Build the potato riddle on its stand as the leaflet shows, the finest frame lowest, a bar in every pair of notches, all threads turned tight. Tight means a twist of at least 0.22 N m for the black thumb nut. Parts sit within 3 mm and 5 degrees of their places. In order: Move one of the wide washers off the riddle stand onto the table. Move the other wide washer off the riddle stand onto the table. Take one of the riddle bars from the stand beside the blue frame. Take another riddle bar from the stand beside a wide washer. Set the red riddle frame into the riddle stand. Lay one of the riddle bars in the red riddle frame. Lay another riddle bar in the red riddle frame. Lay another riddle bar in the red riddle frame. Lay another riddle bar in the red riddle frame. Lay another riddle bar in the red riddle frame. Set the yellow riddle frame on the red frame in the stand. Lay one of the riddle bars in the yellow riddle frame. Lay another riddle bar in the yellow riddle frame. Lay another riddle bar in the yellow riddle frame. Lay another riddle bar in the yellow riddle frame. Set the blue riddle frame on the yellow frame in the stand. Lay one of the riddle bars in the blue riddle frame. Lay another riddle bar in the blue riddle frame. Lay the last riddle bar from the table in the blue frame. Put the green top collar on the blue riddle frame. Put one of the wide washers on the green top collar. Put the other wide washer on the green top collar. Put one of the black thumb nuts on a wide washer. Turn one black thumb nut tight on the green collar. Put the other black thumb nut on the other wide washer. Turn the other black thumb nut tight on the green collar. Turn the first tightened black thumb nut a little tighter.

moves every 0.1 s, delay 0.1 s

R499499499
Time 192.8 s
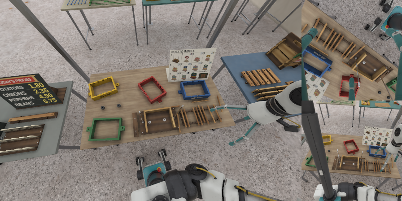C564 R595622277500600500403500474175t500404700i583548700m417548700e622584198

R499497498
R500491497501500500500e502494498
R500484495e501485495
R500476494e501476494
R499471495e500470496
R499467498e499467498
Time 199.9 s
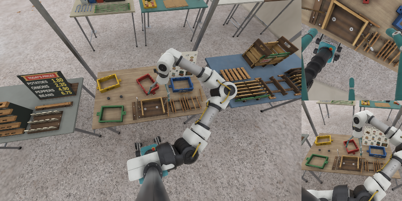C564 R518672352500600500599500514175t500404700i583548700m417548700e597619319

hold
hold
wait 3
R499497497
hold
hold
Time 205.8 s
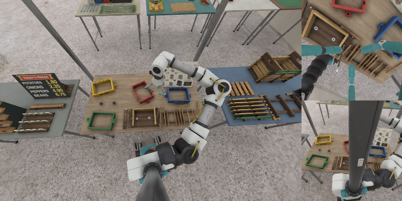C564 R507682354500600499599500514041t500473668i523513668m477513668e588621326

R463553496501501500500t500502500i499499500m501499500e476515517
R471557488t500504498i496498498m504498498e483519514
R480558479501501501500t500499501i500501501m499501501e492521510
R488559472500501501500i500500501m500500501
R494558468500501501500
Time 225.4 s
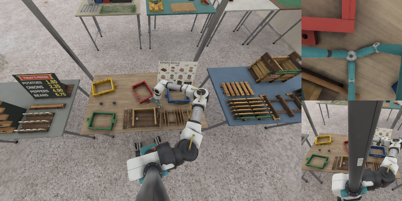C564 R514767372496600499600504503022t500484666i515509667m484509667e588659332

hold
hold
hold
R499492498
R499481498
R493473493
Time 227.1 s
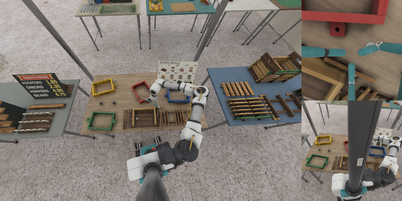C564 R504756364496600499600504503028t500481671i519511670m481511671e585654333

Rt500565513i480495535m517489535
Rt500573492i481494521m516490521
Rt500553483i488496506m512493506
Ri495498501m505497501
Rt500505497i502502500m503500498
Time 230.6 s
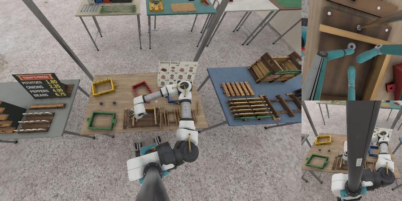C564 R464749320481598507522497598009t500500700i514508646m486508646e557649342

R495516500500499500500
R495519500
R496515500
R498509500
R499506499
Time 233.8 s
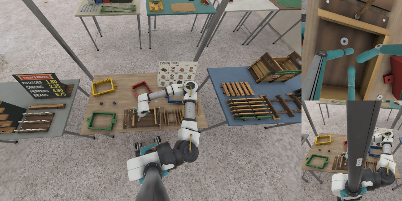C564 R471745324480598507521497598009t500500700i514508646m486508646e567647340

hold
Ri500500501m500501501
Rt500486504i505503515m495503515
Rt500455509i524514541m476514541
Rt500428504i551529549m449530549
Rt500428495i560534533m440535533
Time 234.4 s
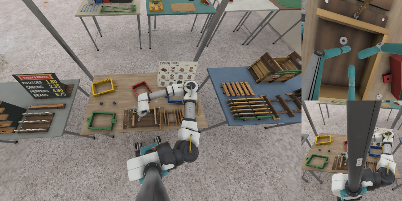C564 R471745325481598507521497598057t500467708i531518679m469518679e567647340

Rt500452491i540523511m460523511
Ri517510500m483510500
hold
hold
Rt500505500i496498500m504497500
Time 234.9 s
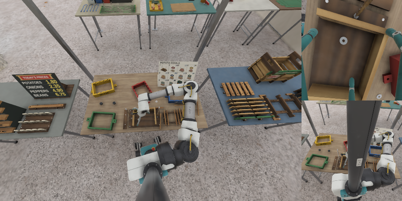C564 R471745325481598507521497598175t500404699i583548699m417548699e567647340

Rt500514503i488493503m512493503
Rt500526506i477487506m523487506
Rt500526505i477487505m523487505
Rt500523502i478487503m522487503
Rt500516500i485491501m516491501
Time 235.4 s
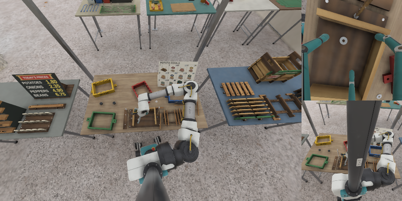C564 R471745325481598507521497598113t500437705i555532705m445532705e567647340

Rt500513499i488493499m512493499
Rt500512498i491495498m509495498
Rt500510498i492496498m507496498
Rt500510497i492496497m507496497
Rt500509497i493496497m507496497
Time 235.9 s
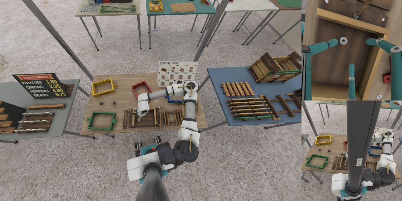C564 R471745325481598507521497598075t500457702i538522703m462522703e567647340

Rt500507497i493496497m507496497
Ri496497498
R500499498499502500500t500497492i501500491m499500491
R504500495497513500500t500502478i498498477m503498477
R509500491495524500500t500507470i495497470m506497470e505500498
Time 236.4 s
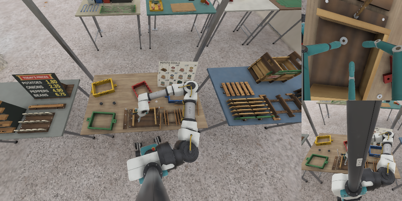C564 R471745324481598507525498597058t500463689i530517689m470517689e567648340

R510501489493533499500t500510478i493496478m507496478
R509501489493536499500t500510490i492496490m508496490
R507503489493537499500t500501499i498499499m502499499
R505504490493536499500t500511494i487493493m512493493
R504504490494536498500t500501499i499499499m501499499
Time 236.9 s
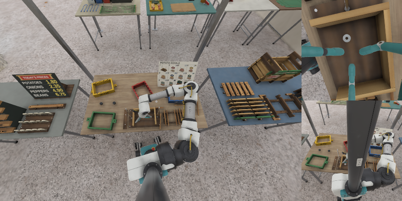C564 R475747320485599505571507570033t500476666i519511667m481511667e568650340

R502504490494536498500t500509496i491495495m509494495e494507501
R500505491495537498500t500498504i504502504m496502504e493506502
R498505492495537499500t500498503e492506501
R496506494495537499500t500496503
R494505496495537498500
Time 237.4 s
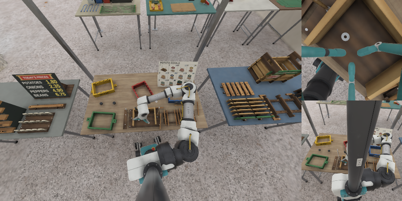C564 R476750317490599504597509521030t500478668i519511668m481511668e564652341

R491505498496537498500
R489504500496537498500
R489502502497537498500
R489502503497537497500e486506502
R489502504497537497500e486504502
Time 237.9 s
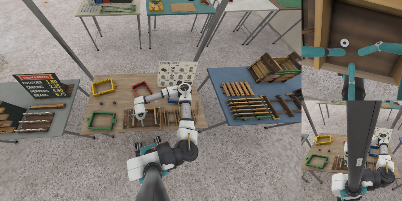C564 R472752317495600502593506465031t500478668i519511668m481511668e558657342

R488502504498537497500
R487503505498537498500
R487505505499535498500
R490512503499528498500
R494518501500519498500
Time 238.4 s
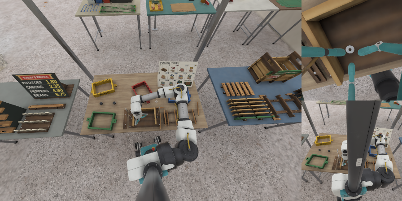C564 R468754319499600500562501422031t500478668i519511668m481511668e551659342

R498515499500510499500
hold
R500501499
hold
hold
R499506498502500501500
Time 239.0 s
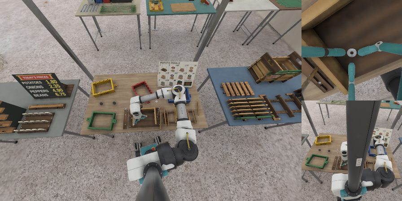C564 R467758319500600500555500416031t500478668i519511668m481511668e550662342

R499513496503500502500
R499516496
R499513497
R499509499
R499506499
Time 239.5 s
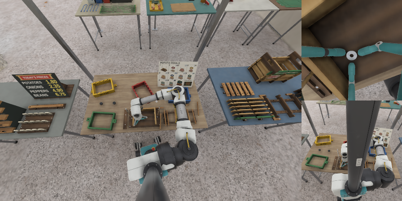C564 R467763319498600503555503416031t500478668i519511668m481511668e550665342

hold
hold
Rt500503500i497499500m503499500
Rt500505500i496498500m504498500
Rt500505500i496498500
Rt500505500i496497500m504497500
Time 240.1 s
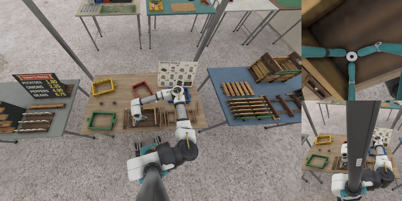C564 R467764319498600503555503416024t500482667i516509667m484509667e549665342

Rt500504500i496498500m504497500
Rt500504500i496498500m504498500
Rt500499500i499500500m501500500
Rt500503498i495497497m505498497
R500501499
hold
Rm505497498
Rt500504498i494497497m506497497
Ri493496497m507497497
hold
R500498499t500506497i492496496m508496496
R500489499i491495495m509495495
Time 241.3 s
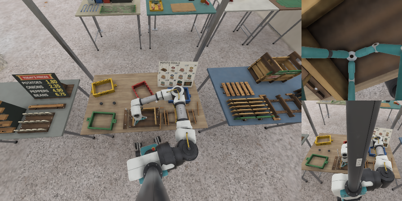C564 R467764319498600503555503416016t500487666i513507667m486507667e550665342

R500477501500501500500
R499466513500504500500t500507496i490494494m511494494e507480501
R500463527500507500500e512477501
R501465543500511500500t500509495i488493493m512493493
R501471552500514500500
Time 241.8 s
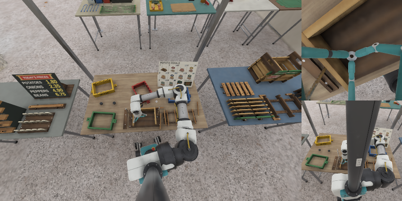C564 R467752327498600503549503413016t500487666i513507667m487507667e553658342

R499479558500516500500t500510494i486493492m513493492
R497487561500517499500t500511494i486492492m514492492
R491498561501517500500
R484509558501517500500t500512493i484491491m516491491
R474520550501517500500
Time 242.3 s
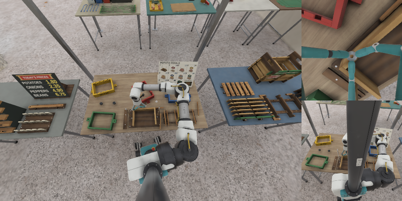C564 R465748353499600503525503403016t500487666i513507667m487507667e552657342

R467527542501516500500
R465531532501513500500
R469531524502509500500
R479529514502506500500
R489525506
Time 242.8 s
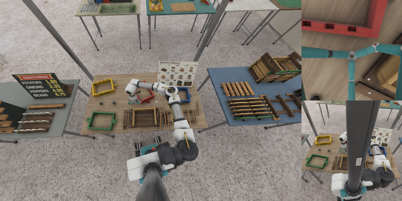C564 R453761368501600502507502400016t500487666i513507667m487507667e535666341

R496516502
hold
R499501499
hold
hold
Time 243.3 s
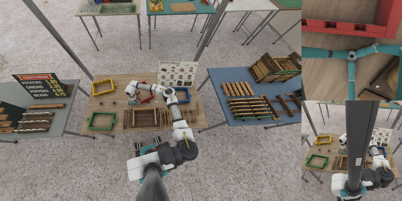C564 R452765369500600503506503400016t500487666i513507667m487507667e534668340

R500502499
R500504499
R500505499
R499504498
hold
hold
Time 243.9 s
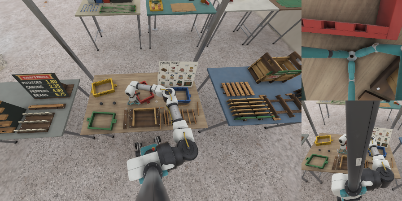C564 R452767369500600504506504400016t500487666i513507667m487507667e533669340

hold
Rt500509495i488493493m512493493
Rt500503498i496498498m504498498
Rt500499500i500500501m500500501
Rt500498500i501501500m499501500
Rt500498500i502501500m498501500
Rt500497500i503502500m497502500
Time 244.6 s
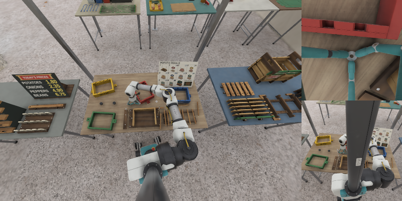C564 R452767368500600504506504400018t500485666i514508667m486508667e533669340

Rt500494501i504503500m496503500
Rm496503500
Rt500496501i502501500
hold
R500498499
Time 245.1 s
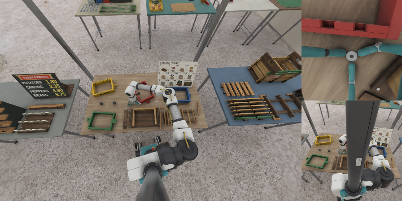C564 R452767368500600504506504400030t500479667i518510667m481511667e533669340

R500490499
R499481499
R494474495
R490473491
R487478488e492487500
R486484488
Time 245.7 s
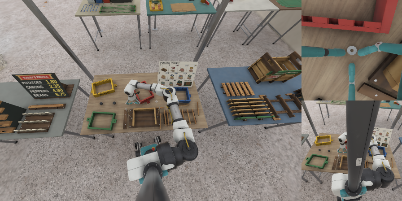C564 R450759367500600504506504400030t500478667i518510667m481511667e533665341

R490490492
hold
hold
hold
Rt500499501i501501501m500500501
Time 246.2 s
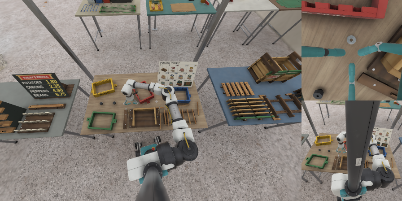C564 R447756365500600504506504400030t500478667i518510667m481511667e531663341

Rt500487510i511507510m489506510
Rt500454522i539522522m462522522
Rt500421519i561535520m439535520
Rt500420503i567539504m433539504
Rt500452494i544525495
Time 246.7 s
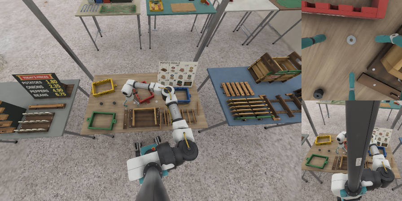C564 R447756365500600504506504400175t500397690i581547691m418547691e531663341

Rt500479493i526515492m474515492
Rm489506496
hold
Rt500525511i493496507m506496507
Rt500525511i491495508m509495508
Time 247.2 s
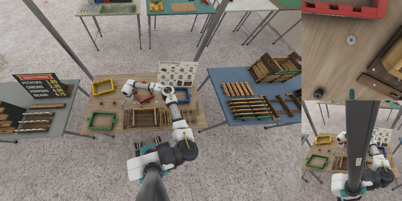C564 R447756365500600504506504400175t500383686i606561684m394561684e531663341

Rt500525510i479488511m521488511
Rt500526507i478487511m522487511
Rt500526506i478487509m522487509
Rt500526504i477487507m522487507
Rt500526503i477487506m523487506
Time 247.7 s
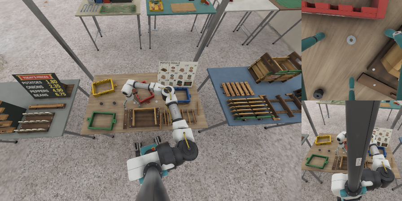C564 R447756365500600504506504400147t500429701i573542701m426543700e531663341

Rt500526501i477487504m523487504
Rt500524499i478487502m523487502
Rt500517497i484491500m518490500
Rt500509498i488493499m513492499
Ri491495497m510494497
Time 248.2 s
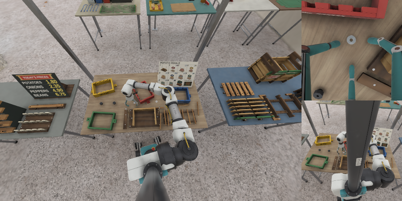C564 R447756365500600504506504400075t500464699i542524704m459524704e531663341

Ri492496497m508495497
Ri493496497m507496497
R501497499t500503500i495497498m505497498
R505489498500497500500t500508500i492495499m508496499
R511478497500493500500t500512500i489493499m511494500
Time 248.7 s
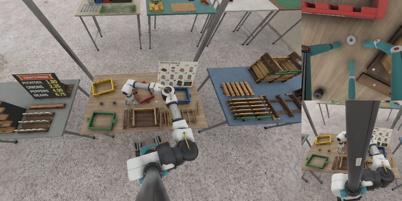C564 R447755365500600504507504400054t500468699i530517700m471517699e532663341

R519465495499486501500t500511500i489494500m510494500
R525456495499479501500t500505500i495497500m504497500
R531452494499472501500t500503500i496498500m504498500
R537452493499468500500t500507498i491495497m510495497
R544461491499465500500t500501500i498499500m502499500
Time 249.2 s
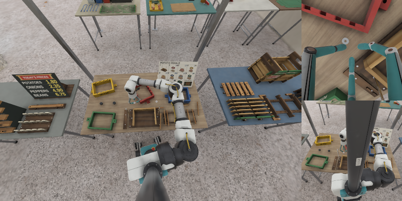C564 R459738363497600503538503408027t500481699i517510699m483510699e547653342

R552472490499464500500
R557484489499464501500
R559492489499466501500
R555497489499471501500
R549499490499477500500
